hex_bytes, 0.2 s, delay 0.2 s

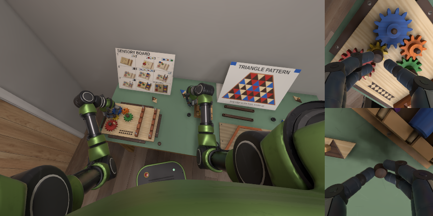R 194 788 484, -1 100 1, 54 1 -84, 13, tips 0 -15 144, 12 15 146, -12 16 146. L -323 755 374, 0 100 0, 88 0 47, 16, tips 0 17 146, 12 -16 147, -12 -17 147. Base. Camera 838, 0 88 48, 100 0 0

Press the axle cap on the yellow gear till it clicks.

800800800800800800FFF80080080080080C80480081A81280180083C800800800FEE8007D8800800824800800838800800800800
